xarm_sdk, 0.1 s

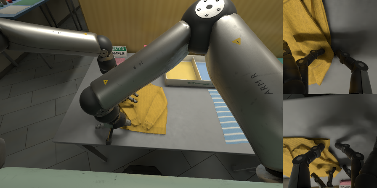R 360 123 19, 23 0 -97, 1 100 1, 24, tips 0 -22 145, 23 103 129, 0 20 147, -23 102 129. L 498 151 20, -17 -9 -98, -2 100 -9, 26, tips 0 23 144, 23 -100 132, 0 -20 146, -23 -102 129. Base. Head 3 52. Camera 130 5 559, 61 3 -79, 5 -100 0
right.set_servo_cartesian([359.6, 122.6, 18.9, 179.6, 13.5, 179.5])
right.set_gripper_position(162)
right.move_thumb(0.0, -22.0, 144.7)
right.move_index(23.0, 102.8, 128.7)
right.move_middle(0.0, 19.8, 146.7)
right.move_ring(-23.0, 102.2, 129.4)
left.set_servo_cartesian([497.6, 150.8, 20.3, -174.8, -9.7, -179.7])
left.set_gripper_position(175)
left.move_thumb(0.0, 23.4, 144.4)
left.move_index(23.0, -99.7, 131.8)
left.move_middle(0.0, -20.3, 146.5)
left.move_ring(-23.0, -102.2, 129.3)
base.move(0.0, 0.0, 0.0)
head.move(2.9, 52.0)

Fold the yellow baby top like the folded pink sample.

right.set_servo_cartesian([359.6, 120.5, 18.1, 179.6, 13.4, 179.5])
right.set_gripper_position(104)
right.move_thumb(0.0, -18.4, 144.8)
right.move_index(23.0, 102.6, 128.6)
right.move_middle(0.0, 14.8, 146.7)
right.move_ring(-23.0, 102.1, 129.5)
left.set_servo_cartesian([497.9, 147.1, 20.4, -174.7, -9.7, -179.7])
left.set_gripper_position(124)
left.move_thumb(0.0, 19.8, 144.4)
left.move_index(23.0, -102.5, 129.1)
left.move_middle(0.0, -15.3, 146.5)
left.move_ring(-23.0, -102.5, 129.4)
